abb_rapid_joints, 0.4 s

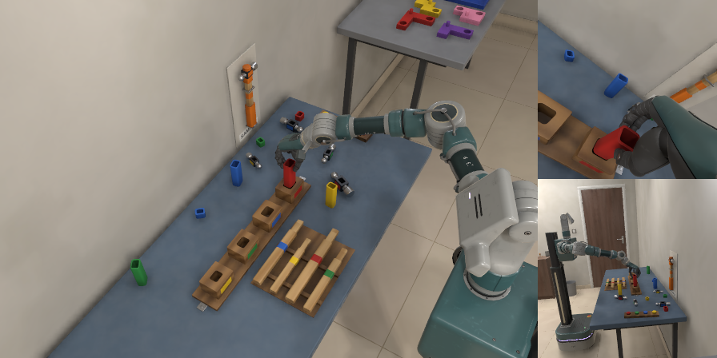R joints 94 54 -111 75 -101 38 -151, 683 -333 144, 2 0 -100, 100 2 2, 25, tips 15 27 124, 24 66 126, 7 66 125, -10 43 56, -22 42 51. Torso joints 618. Base. Camera 90 587 1304, 40 -54 -74, -83 -55 -4
MoveAbsJ [94.4,54.1,-111.3,75.0,-101.2,38.0,-150.8], vmax, fine, tool0;
g_MoveTo 24.6;
Set_thumb [15.5,26.7,124.2];
Set_index [24.1,66.2,125.5];
Set_middle [6.5,66.4,125.2];
Set_ring [-10.3,43.2,55.7];
Set_little [-22.0,41.8,50.7];
Set_torso [618.2];
Set_base [0.0,0.0,0.0];

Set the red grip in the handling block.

MoveAbsJ [93.6,53.8,-111.3,74.3,-101.1,37.3,-151.0], vmax, fine, tool0;
g_MoveTo 10.1;
Set_thumb [17.1,45.0,118.4];
Set_index [22.8,56.9,123.2];
Set_middle [6.1,57.0,121.9];
Set_ring [-10.7,42.8,55.3];
Set_little [-21.3,41.0,51.3];
Set_base [0.0,-0.2,0.0];
